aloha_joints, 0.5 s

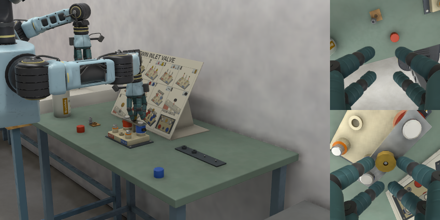R joints 89 -4 -93 57 -94 88 -166, 528 52 868, 6 -6 -100, 68 73 -1, 25, tips 18 -20 131, 19 22 131, -19 11 131, -19 -8 131. L joints 114 69 -90 115 -73 106 -51, 402 284 1033, 0 0 -100, -17 -99 0, 24, tips 19 20 131, 19 -20 131, -19 -19 131, -19 19 131. Torso joints 622. Base. Camera -226 -1439 1354, 49 83 -27, 86 -51 -1
[1.987, 1.199, -1.571, 1.999, -1.267, 1.853, -0.899, 0.21, 0.019, 0.020, 0.131, 0.019, -0.020, 0.131, -0.019, -0.019, 0.131, -0.019, 0.019, 0.131, 1.560, -0.077, -1.630, 0.989, -1.633, 1.540, -2.896, 0.23, 0.018, -0.020, 0.131, 0.019, 0.022, 0.131, -0.019, 0.011, 0.131, -0.019, -0.008, 0.131, 0.622, 0.000, 0.000, 0.000]

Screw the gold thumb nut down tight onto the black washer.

[1.987, 1.199, -1.571, 1.999, -1.266, 1.853, -0.898, 0.21, 0.019, 0.020, 0.132, 0.019, -0.020, 0.131, -0.019, -0.019, 0.131, -0.019, 0.019, 0.131, 1.557, -0.082, -1.624, 0.980, -1.616, 1.582, -2.429, 0.15, 0.018, -0.015, 0.130, 0.019, 0.019, 0.131, -0.019, 0.005, 0.131, -0.019, -0.004, 0.131, 0.622, 0.000, 0.000, 0.000]
